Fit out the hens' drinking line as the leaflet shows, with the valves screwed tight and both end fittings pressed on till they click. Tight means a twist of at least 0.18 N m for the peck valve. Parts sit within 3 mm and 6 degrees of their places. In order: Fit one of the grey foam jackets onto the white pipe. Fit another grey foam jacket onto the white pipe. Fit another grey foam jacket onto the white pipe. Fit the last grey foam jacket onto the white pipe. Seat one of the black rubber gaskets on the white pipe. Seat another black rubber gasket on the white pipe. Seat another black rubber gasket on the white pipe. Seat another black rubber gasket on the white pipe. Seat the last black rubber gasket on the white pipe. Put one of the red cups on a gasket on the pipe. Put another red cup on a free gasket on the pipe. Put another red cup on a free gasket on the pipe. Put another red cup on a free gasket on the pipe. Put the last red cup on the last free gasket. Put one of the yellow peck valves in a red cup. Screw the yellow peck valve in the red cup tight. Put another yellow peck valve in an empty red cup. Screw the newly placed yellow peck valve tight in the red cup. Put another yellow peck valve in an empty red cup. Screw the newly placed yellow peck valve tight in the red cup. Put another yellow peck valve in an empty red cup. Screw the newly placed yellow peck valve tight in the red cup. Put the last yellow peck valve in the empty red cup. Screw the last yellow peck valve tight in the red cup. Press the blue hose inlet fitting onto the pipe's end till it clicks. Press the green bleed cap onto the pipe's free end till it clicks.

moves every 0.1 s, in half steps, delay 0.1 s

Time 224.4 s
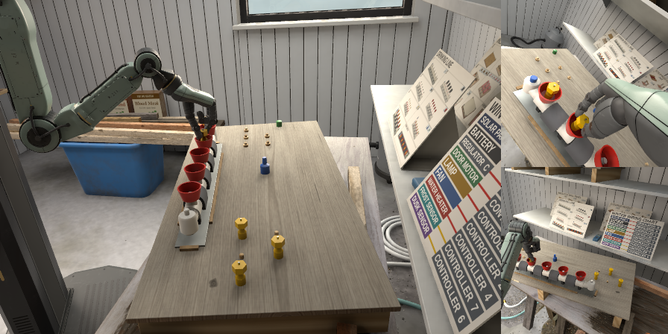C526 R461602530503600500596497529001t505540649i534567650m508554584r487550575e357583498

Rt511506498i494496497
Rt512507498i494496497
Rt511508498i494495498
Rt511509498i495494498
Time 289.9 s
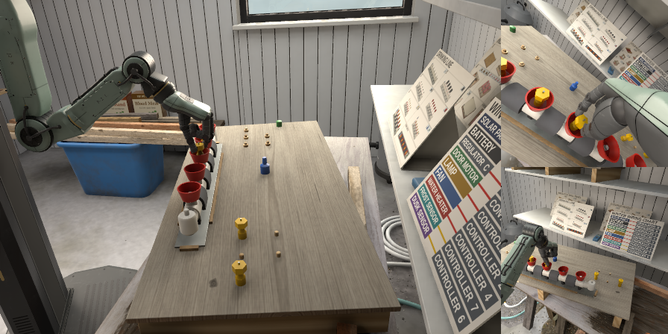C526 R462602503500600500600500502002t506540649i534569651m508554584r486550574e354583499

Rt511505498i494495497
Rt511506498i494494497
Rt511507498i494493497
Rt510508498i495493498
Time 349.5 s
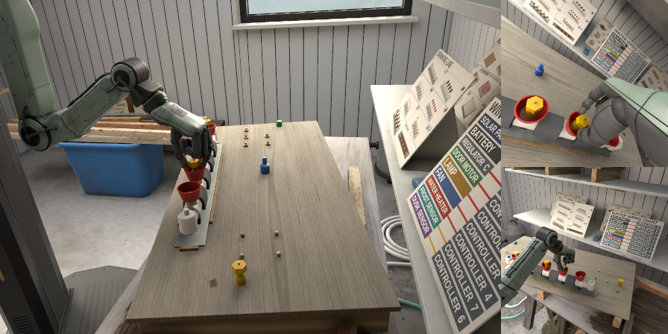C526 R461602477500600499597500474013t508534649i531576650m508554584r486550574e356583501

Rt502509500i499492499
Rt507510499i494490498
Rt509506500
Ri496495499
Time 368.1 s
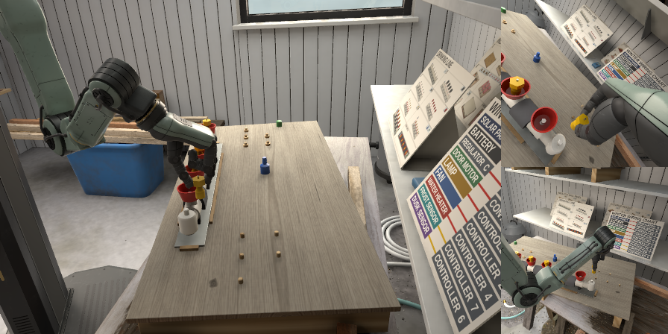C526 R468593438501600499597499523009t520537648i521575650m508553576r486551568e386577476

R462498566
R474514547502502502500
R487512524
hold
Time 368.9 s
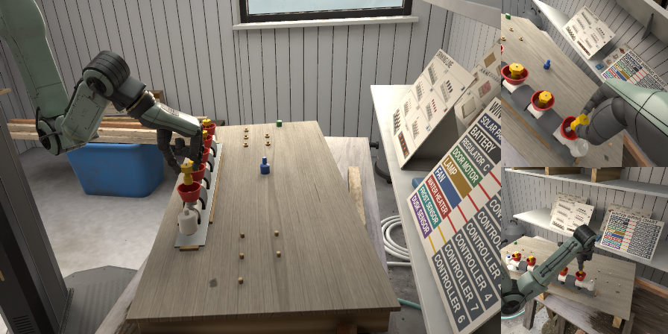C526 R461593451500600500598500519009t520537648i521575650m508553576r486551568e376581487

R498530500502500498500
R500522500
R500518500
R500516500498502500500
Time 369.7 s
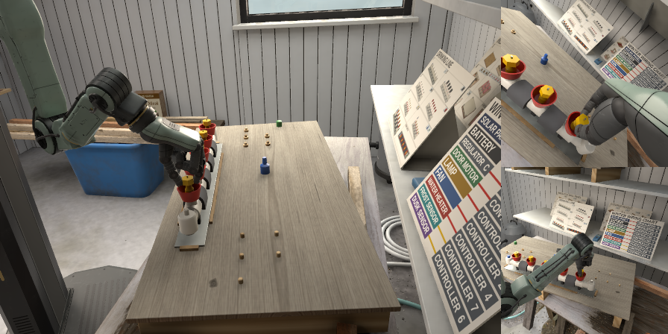C526 R461601451501600500599499510009t520536648i521575650m508553576r486551568e371582491

R500502500500536500500
R500502500500538500500
R500502500500540500500t503512497m500501499r500501500
R500502500498538500500
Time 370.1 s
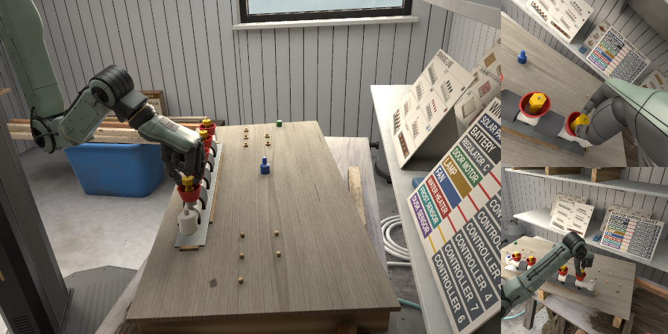C526 R461601451501600500598499482009t519536648i521575650m508553576r486551568e367583495

R500502500498538500500
R500502500500536500500
R500502500500530500500
R500502500500524500500
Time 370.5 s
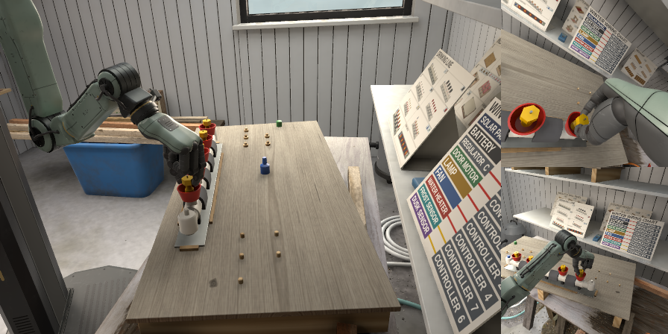C526 R461601451501600500590499456009t520536648i521575650m508554575r486552568e364583498

R500502500500514500500
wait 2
Rt501507498i501493498m500500501r500500501
Rt500499500i500501500m500500502r500499502
Rt500495500i501505500m500500503r500499503
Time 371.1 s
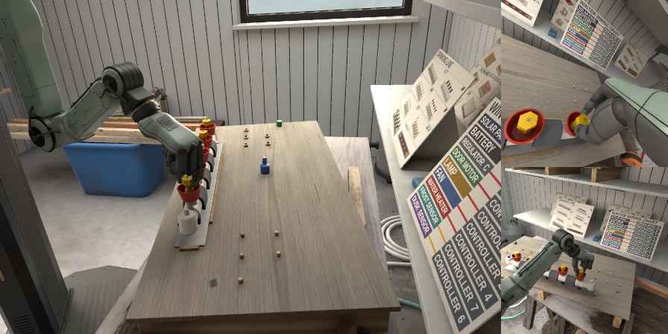C526 R461601451501600499586499449010t520536648i521575650m508554576r486552568e364583498

Rt495497500i504504500m500500503
Rt489500500i510500500m500500503r500500502
Rt485506500i514494500r500500502
Rt487508500i513492500m500500502r500500502
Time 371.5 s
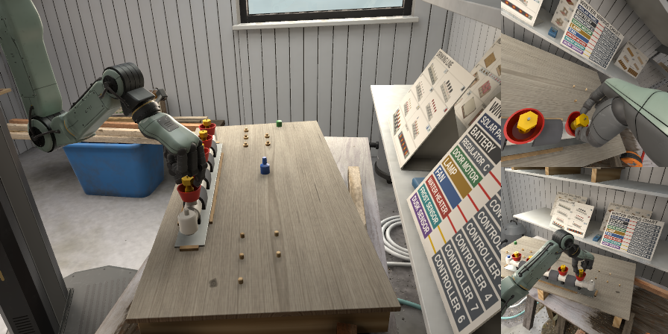C526 R461601451501600500586499449015t515532649i527579650m508554579r486551571e364583498

Rt494509500i505492500
Rt502509500i498492499m500500502r500500501
Rt507509499i494491498
Rt509506499r500500501
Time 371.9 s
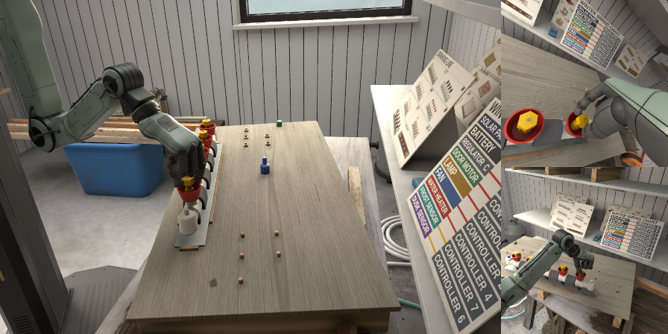C526 R461601451501600500586499449000t503542649i537569650m508554582r486551573e364583498

Ri496494498
Rt509505500i496495498
Rt509505499i494495498
Rt511505498i494496497m500500501r500499501
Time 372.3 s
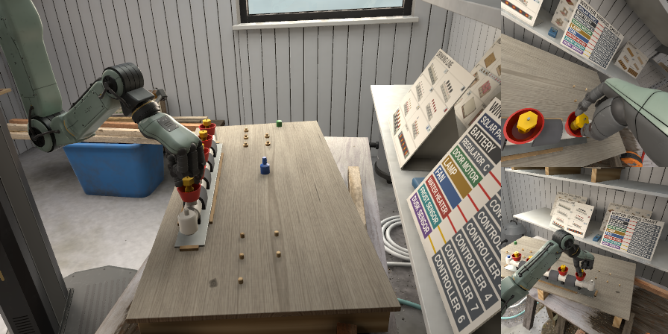C526 R461601451501600500586499449002t506541649i534569650m508554582r486551574e364583498

Rt511505498i493495497
Rt512507498i493494497r500500501
Rt512508498i494493498
Ri496492498
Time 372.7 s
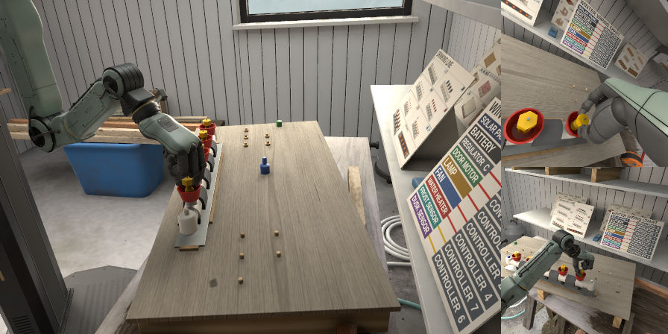C526 R461602450501600500586499449008t514537649i526574650m508554583r486550575e364583498

R500498502t506500500i497500500
Rt504498500i499502500
Rt503496499i499504499
Rt499497499i501503499
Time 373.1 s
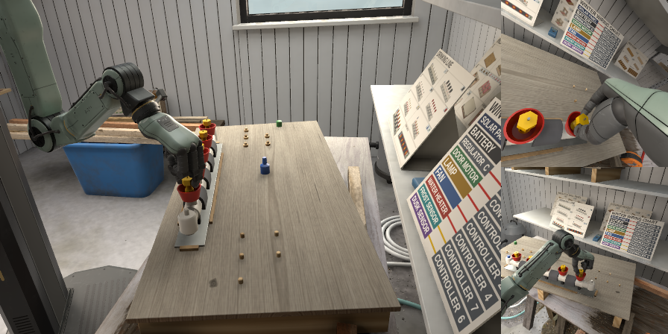C526 R461601451501600500586499449012t521534649i521577651m508554583r486550575e364583498

Rt491499500i507501500
Rt485504500i514497500
Rt483508500i515493500
Rt490509500i510492500
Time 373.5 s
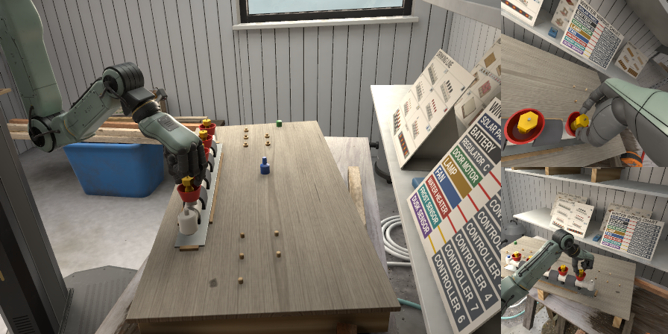C526 R461601451501600500586499449014t513533649i529578650m508554583r486550575e364583498

Rt499509499i502492499
Rt506510499i496491498
Rt508509499i494491498
Rt508506500i496494499
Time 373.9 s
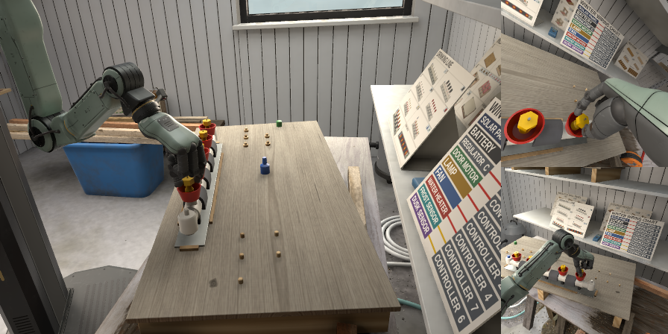C526 R461601451501600500586499449000t504542648i537568649m508554583r486550575e364583498

Rt509505500i496495499
Rt509505499i495496498
Rt510505498i494496497
Rt511505498i493496497
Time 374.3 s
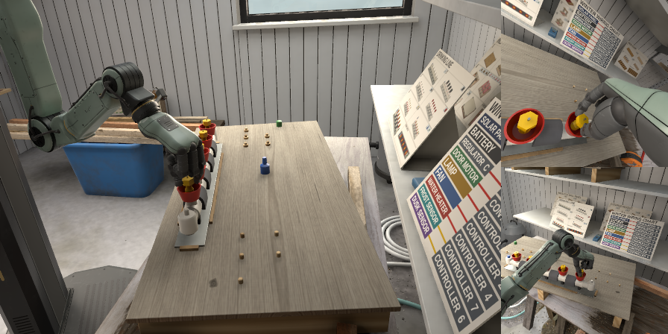C526 R461601451501600500586499449002t507540649i534569650m508554583r486550575e364583498

Rt512506498i493495498
Rt512508498i493494498
Rt511509498i495493498
hold
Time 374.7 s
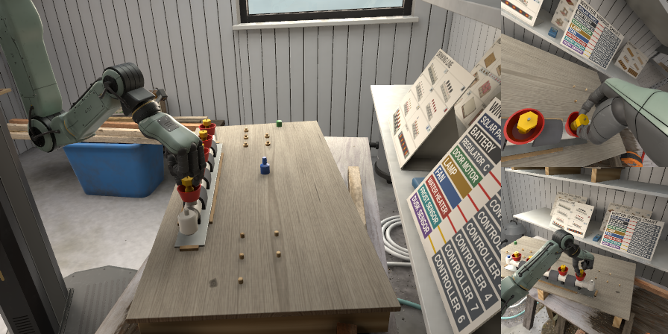C526 R461601451501600500586499449009t515536649i525574650m508554583r486550575e364583498

Rt504500499i498501500
Rt503497499i499504500
Rt501496499i499504499
Rt495498500i505502500
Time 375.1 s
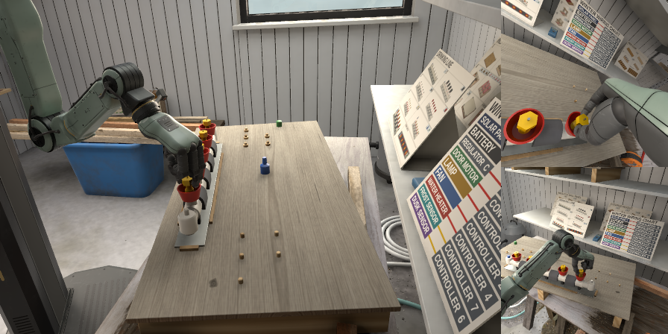C526 R461601451501600500586499449013t521534649i521577651m508554583r486550575e364583498

Rt487502500i512499500
Rt483507500i515494500
Rt486509500i512492500
Rt495509500i505492500
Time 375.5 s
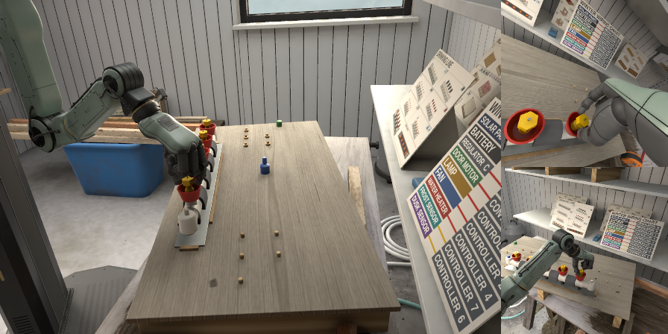C526 R461601451501600500586499449012t509534649i533577650m508554583r486550575e364583498

Rt504509500i498491499
Rt508509499i494490497
Rt509506500i495494498
hold
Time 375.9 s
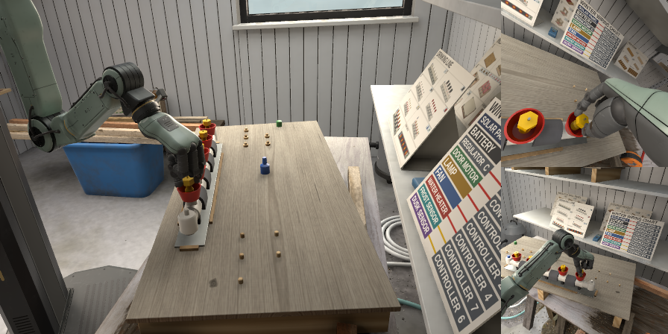C526 R461601451501600500586499449000t504543649i536567650m508554583r486550575e364583498

R500500500t509505499i496496498
Rt510505499i495496498
Rt511504498i493496497
Rt512505498i493495497
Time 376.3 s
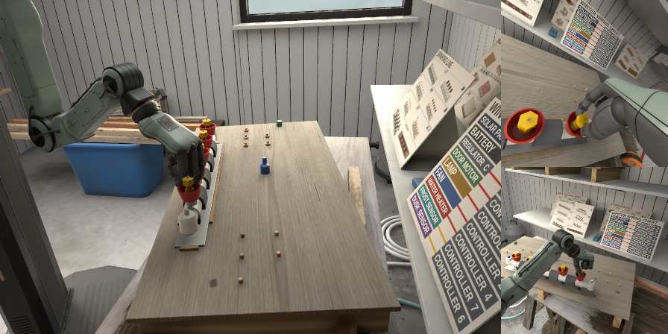C526 R461601451501600500586499449003t507541649i533570650m508554583r486550575e363583498

Rt512506498i493494498
Rt512508498i494493498
hold
Rt505500500i497500500
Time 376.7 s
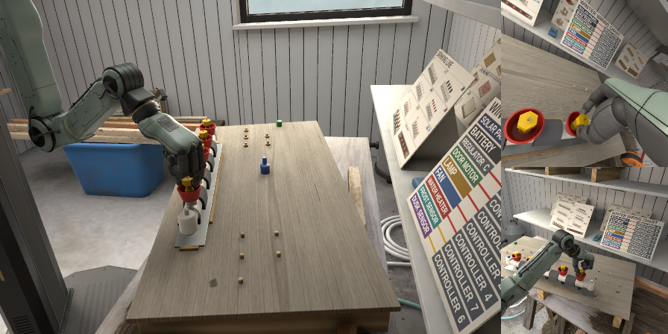C526 R461601451501600500586499449010t516536649i524575651m508554583r486550575e363583498

Rt504498499i499503499
Rt503496499i499504499
Rt498497500i502503500
Rt490500500i509500500
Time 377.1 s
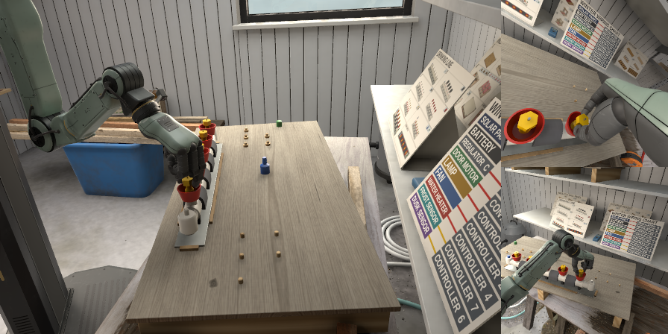C526 R461601451501600500586499449014t522533648i521578650m508554583r486550575e363583498

Rt484505500i515495500
Rt484509500i515492500
Rt491509500i508492500
Rt500509499i500492499
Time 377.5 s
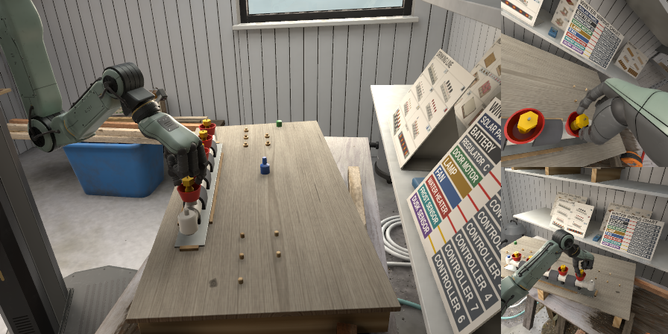C526 R461601451501600500586499449009t506536649i536575650m508554583r486550575e364583498

Rt507509499i495491498
Rt508509499i494491498
Rt508505500i496495499
Rt509504499i496495498
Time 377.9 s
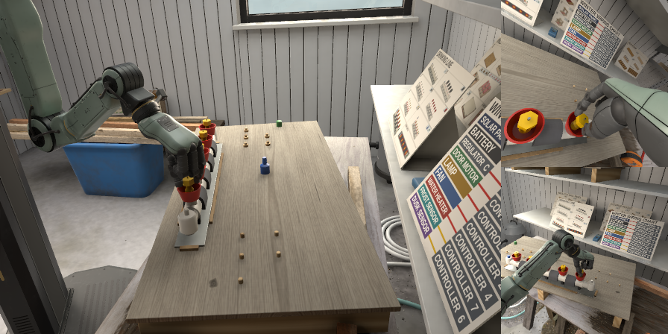C526 R461601451501600500586499449000t505543648i536568650m508554583r486550575e363583498

Rt510504499i495496498
Rt511504499i494496498
Rt512505498i493496497
Rt512506498i493495497
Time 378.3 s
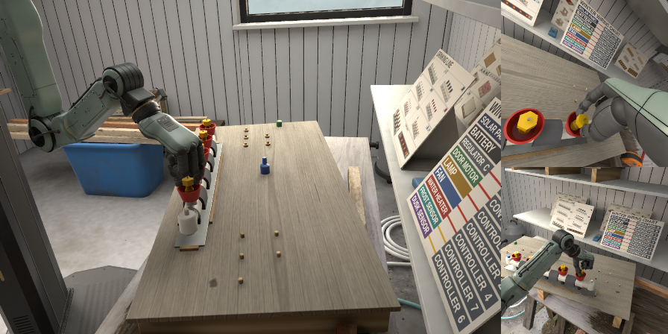C526 R461601451501600500586499449004t509539649i532571651m508554583r486550575e363583498

Rt512507498i493493498
Rt511509498i495492498
hold
Rt504499499i498501499
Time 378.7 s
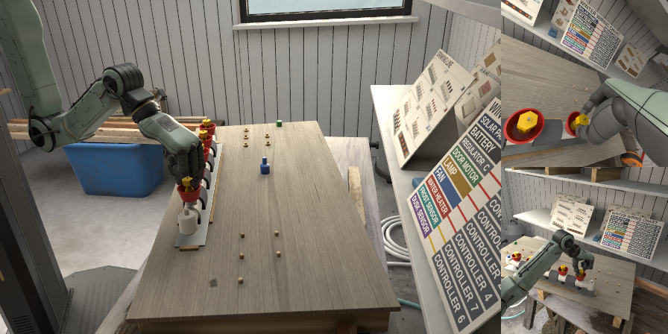C526 R461601451501600500586499449010t518535649i522575651m508554583r486550575e363583498

Rt503496499i499504499
Rt500497500i500504500
Rt493499500i506502500
R500500500t486503500i513497500
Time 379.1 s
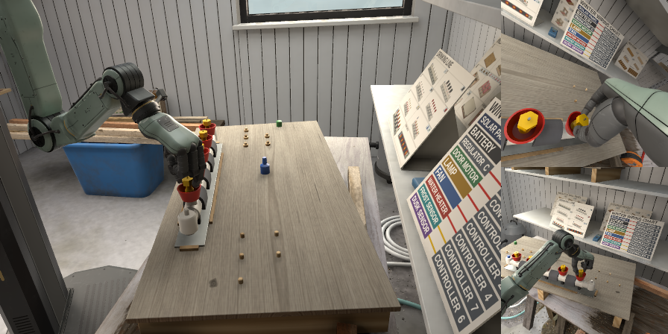C526 R461601451501600500586499449015t522532648i521579650m508554583r486550575e363583498

Rt484507500i516493500
Rt488509500i511491500
Rt496509499i503492499
Rt504509499i496491498
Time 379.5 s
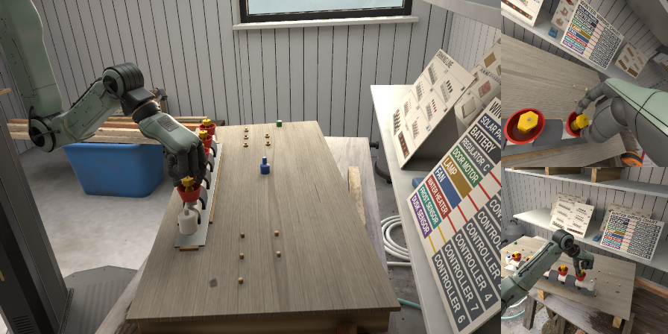C526 R461601451501600500586499449007t504538649i538573650m508554583r486550575e363583498

Rt508509499i494491498
Rt509505500i496494499
Ri496495498
Rt509504500i495496498
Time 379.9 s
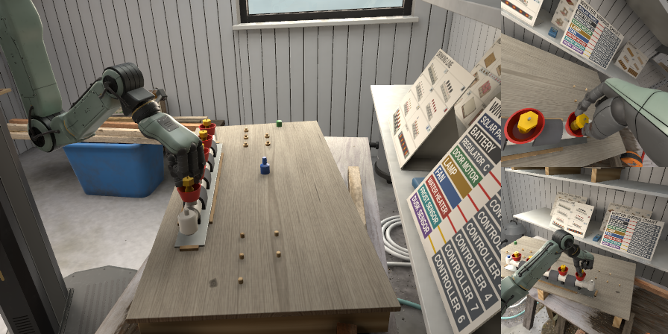C526 R461601451501600500586499449000t505543648i535568650m508554583r486550575e363583498

Rt510504499i494496498
Rt512504498i494496497
Rt512505498i493495497
Rt512507498i493494498
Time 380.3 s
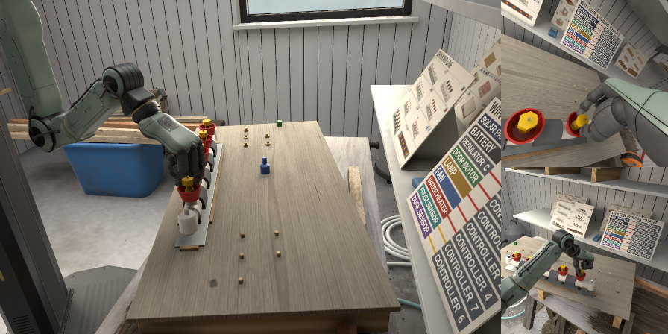C526 R461601451501600500586499449005t509539649i530572650m508554583r486550575e363583498

Rt511508498i494492498
Rt510510498
Rt505500500i498500500
Rt503497499i499503499
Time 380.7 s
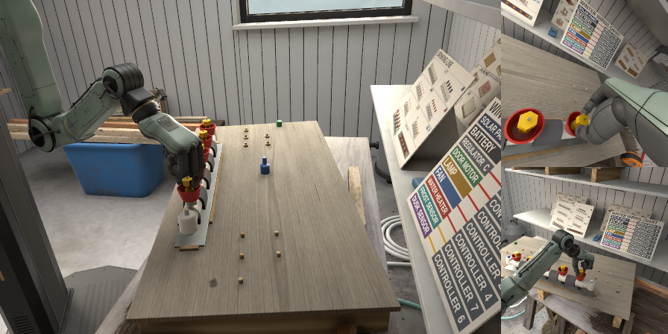C526 R461601451501600500586499449011t518535649i521576651m508554583r486550575e363583498

Rt502497499i499504499
Rt497498500i504502500
Rt489501500i511499500
R500500500t484506500i516494500
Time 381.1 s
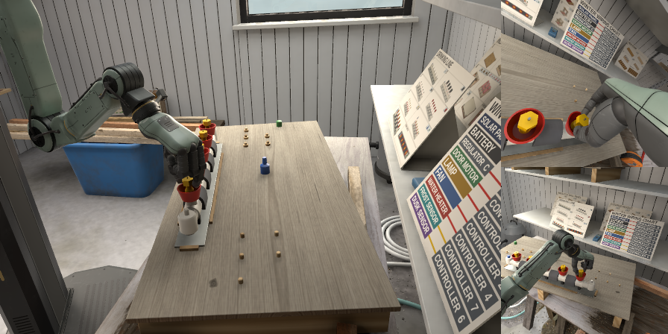C526 R461602451501600500586499449016t520532648i521579650m508554583r486550575e363583498

Rt485509500i514492500
Rt493509500i506492500
Rt501509500i498492499
Rt507509499i494490498
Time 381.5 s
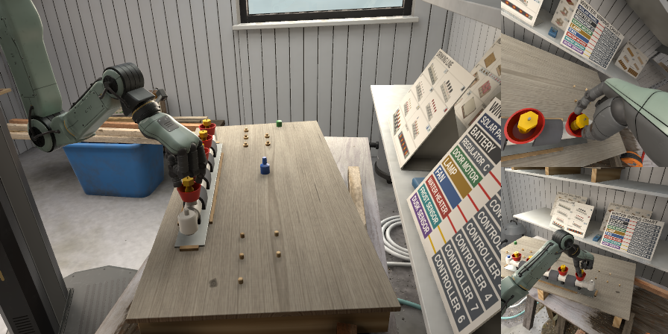C526 R461602451501600500586499449004t503540649i539571650m508554583r486550575e363583498

Rt509506499i495493498
Ri496495498
Rt509504500i496495498
R500500500t510504499i495496498
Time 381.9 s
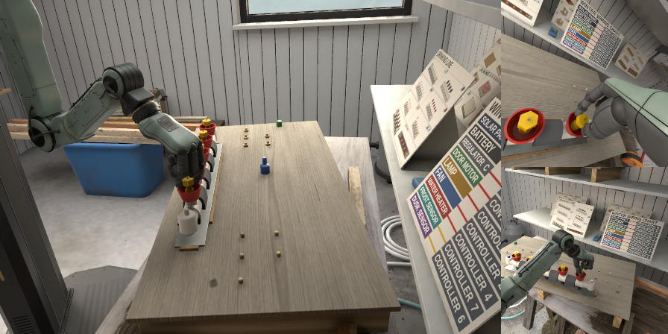C526 R461602451501600500586499449000t505542648i535568650m508554583r486550575e363583498

Rt511504499i494496498
Rt512505498i493495497
Rt513506498i493494497
Rt512508498i493493498
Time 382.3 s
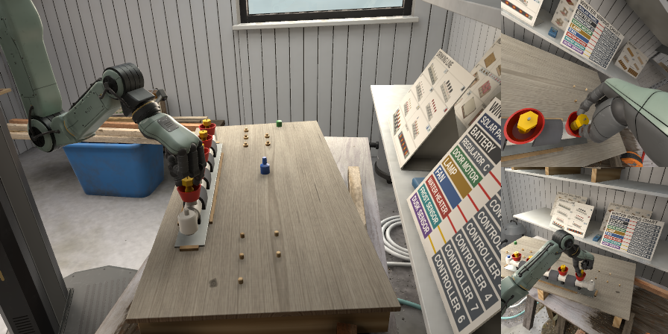C526 R461602451501600500586499449007t510538649i529573650m508554583r486550575e363583498

Rt511509498
Rt506501500i496500500
Rt504499499i499502499
Rt502497499i499504499
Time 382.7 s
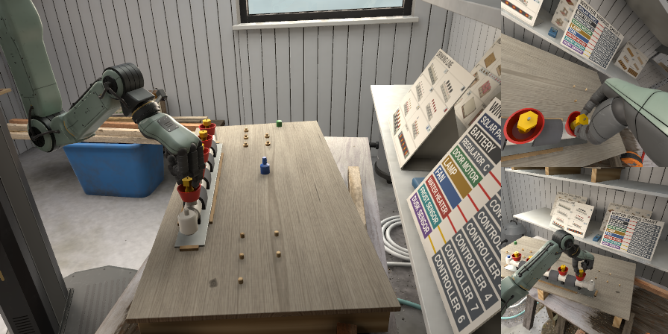C526 R461602451501600500586499449011t520535649i521576651m508554583r486550575e363583498

Rt499497499i501503499
Rt492499500i508501500
Rt485504500i514496500
Rt483508500i515492500
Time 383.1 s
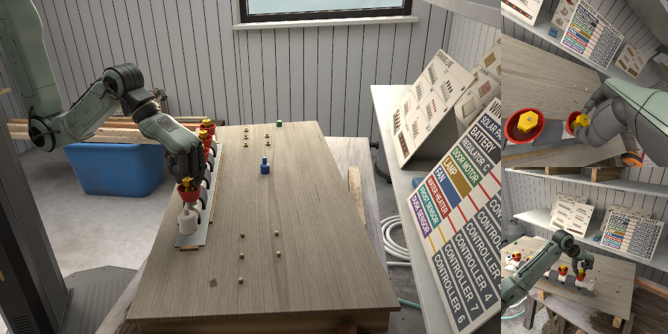C526 R461602451501600500586499449016t518532648i524580650m508554583r486550575e363583498

Rt489509500i509491500
Rt499509500i502492499
Rt506510499i496491498
Rt508509499i494491498
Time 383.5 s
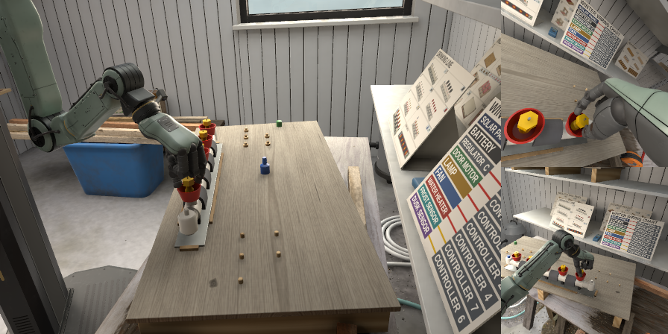C526 R461602451501600500586499449002t503541649i538570650m508554583r486550575e363583498

Rt508505500i495494499
Rt509504500i496495499
Ri495496498
Rt510504498i494496497
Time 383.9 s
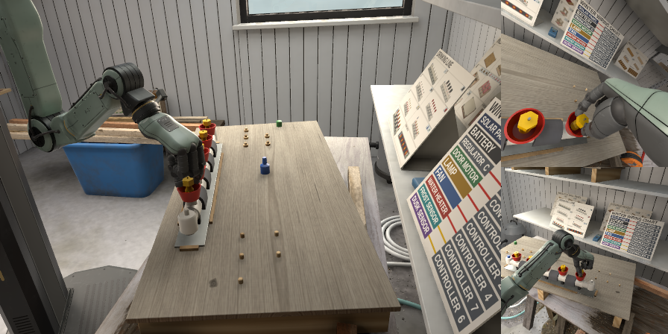C526 R461602451501600500586499449000t506542649i534569651m508554583r486550575e363583498

Rt512505498i493496497
Rt513506498i493495498
Rt513507498i494493498
Rt511509498i495492498
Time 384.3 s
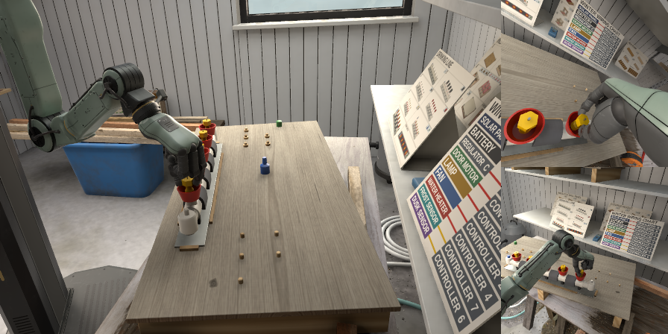C526 R461602451501600500586499449008t512537649i527574650m508554583r486550575e363583498

Rt509510497
Rt505500499i498501499
Rt503497499i499504499
Rt501497500
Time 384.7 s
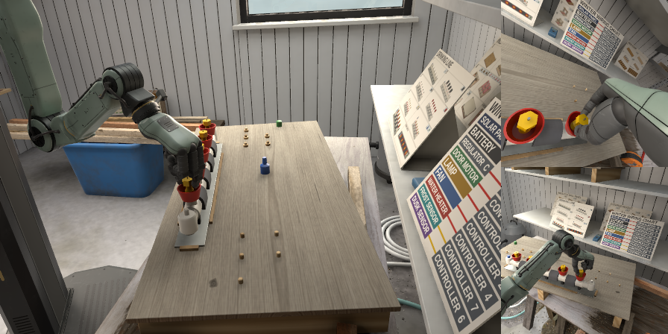C526 R461602451501600500586499449011t520535649i521576651m508554583r486550575e363583498

Rt495498500i505502500
R500500500t487502500i512498500
Rt483507500i515493500
Rt486509500i512492500
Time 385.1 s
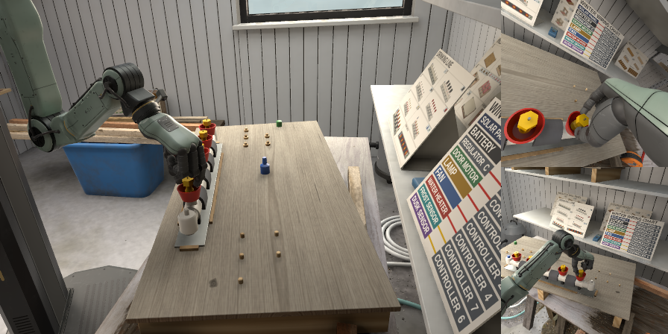C526 R461602451501600500586499449015t515532649i527579650m508554583r486550575e363583498

Rt495509500i505492500
Rt503509500i498492499
Rt508509499i495490498
Rt509506499i495494498
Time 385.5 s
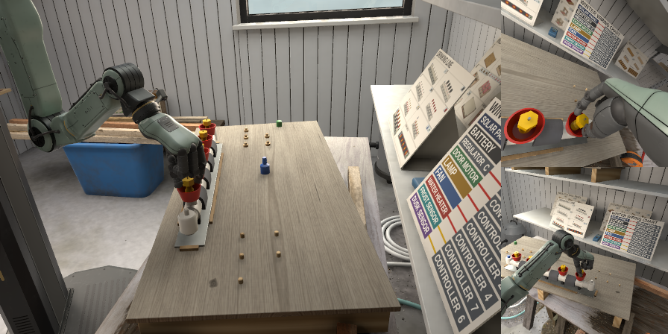C526 R461602451501600500586499449000t504543649i537568650m508554583r486550575e363583498

Rt508505499
Rt509504499i495495498
Rt510504499i494496498
Rt511504499i493496498
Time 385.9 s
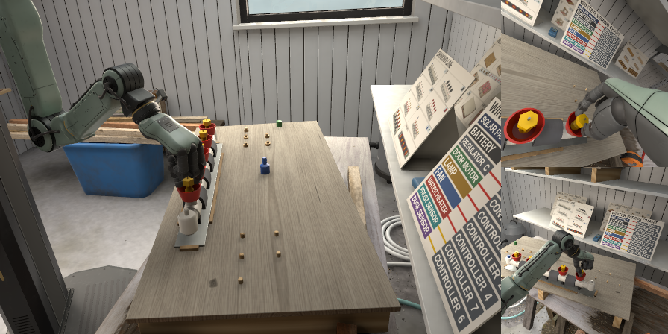C526 R461602451501600500586499449001t506542648i534569650m508554583r486550575e363583498

Rt512505498i493495497
Rt512507498i493494497
Rt512508497i494493497
Rt510510498
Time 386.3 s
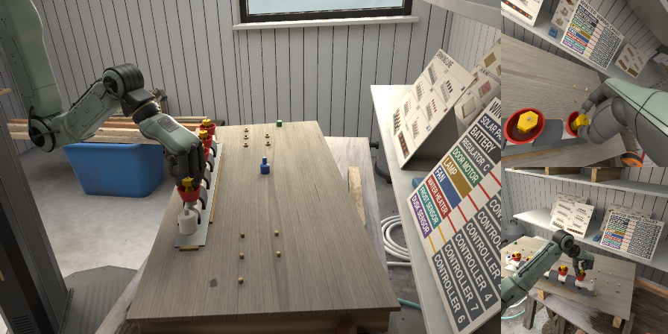C526 R461602451501600500586499449009t514536649i526574650m508554583r486550575e363583498

Rt506501500i498500500
Rt504498500i499502500
Rt502497500i499504500
Rt497497499i502502499
